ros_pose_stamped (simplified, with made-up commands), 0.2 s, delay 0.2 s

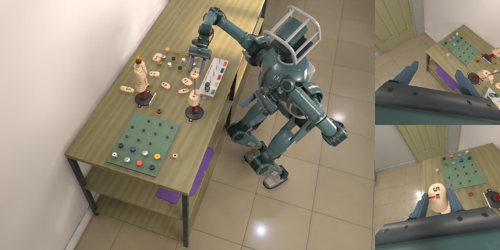R 481 -152 325, 52 51 -68, 70 -71 0, 44. L 433 258 397, 72 -13 -68, -17 -98 0, 91. Base. Camera 1109 1055 1585, -27 -56 -78, -90 44 0
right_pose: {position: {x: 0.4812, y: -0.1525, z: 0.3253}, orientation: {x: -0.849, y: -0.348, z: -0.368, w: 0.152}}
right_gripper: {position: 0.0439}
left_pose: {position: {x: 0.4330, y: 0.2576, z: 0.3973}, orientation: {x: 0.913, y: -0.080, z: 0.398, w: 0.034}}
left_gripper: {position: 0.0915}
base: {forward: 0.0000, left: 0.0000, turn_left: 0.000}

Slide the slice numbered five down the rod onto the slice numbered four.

right_pose: {position: {x: 0.4811, y: -0.1524, z: 0.3146}, orientation: {x: -0.849, y: -0.348, z: -0.368, w: 0.152}}
right_gripper: {position: 0.0339}
left_pose: {position: {x: 0.4328, y: 0.2579, z: 0.3973}, orientation: {x: 0.913, y: -0.080, z: 0.398, w: 0.034}}
base: {forward: 0.0001, left: 0.0001, turn_left: 0.000}
